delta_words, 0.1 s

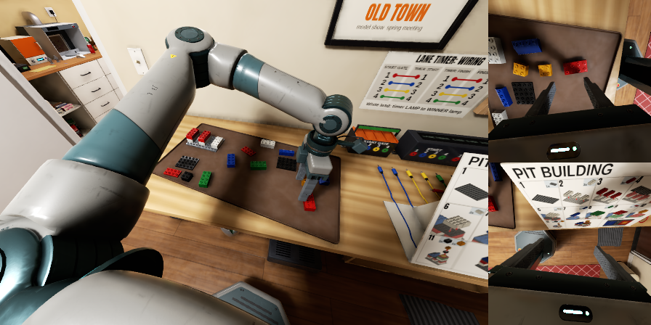R 542 247 80, 0 100 0, 92 0 -39, 128. L 187 438 316, -1 100 1, -13 0 -99, 72. Base. Head 23 46. Camera 500, 0 72 70, 100 0 0

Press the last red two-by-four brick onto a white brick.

R right 0 tipaway 0 L right 28 down 15 near 24 ccw 1 B500500500
